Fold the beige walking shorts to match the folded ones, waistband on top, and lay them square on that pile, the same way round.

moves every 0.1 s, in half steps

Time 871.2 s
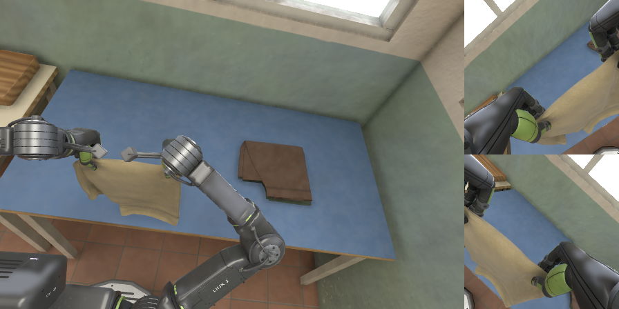C554 R487666347495600493487507599005t518532625i521553626m504551627r487548622l473549609e547661299 L439666347504600493488493401002t518466624i521447626m504451627r488453622l472451609e361641324

hold
hold
hold
hold
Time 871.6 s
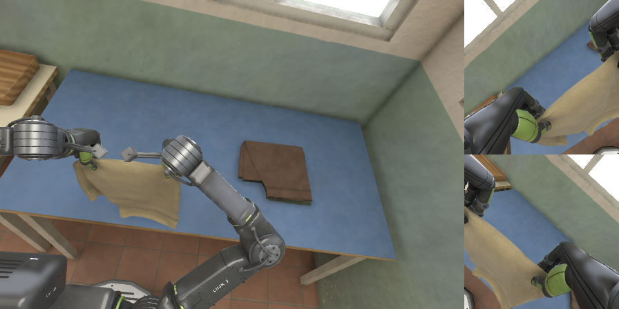C554 R487666347495600493487507599005t518532625i521553626m504551627r487548622l473549609e547661299 L439666347504600493488493401002t518466624i521447626m504451627r488453622l472451609e361641324

hold
hold
hold
hold
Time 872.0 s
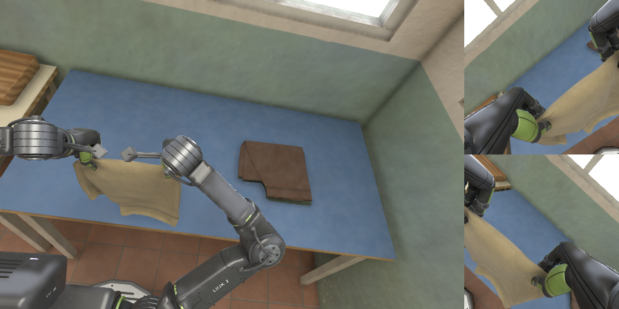C554 R487666347495600493487507599005t518532625i521553626m504551627r487548622l473549609e547661299 L439666347504600493488493401002t518466624i521447626m504451627r488453622l472451609e361641324

hold
hold
hold
hold
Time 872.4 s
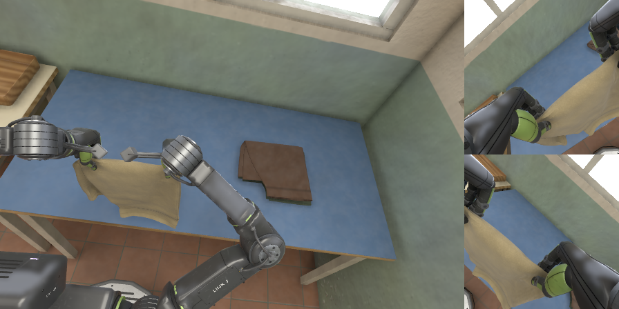C554 R487666347495600493487507599005t518532625i521553626m504551627r487548622l473549609e547661299 L439666347504600493488493401002t518466624i521447626m504451627r488453622l472451609e361641324

hold
hold
hold
hold
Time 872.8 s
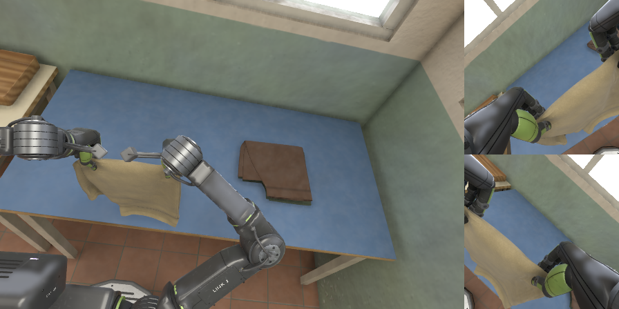C554 R487666347495600493487507599005t518532625i521553626m504551627r487548622l473549609e547661299 L439666347504600493488493401002t518466624i521447626m504451627r488453622l472451609e361641324

hold
hold
hold
hold
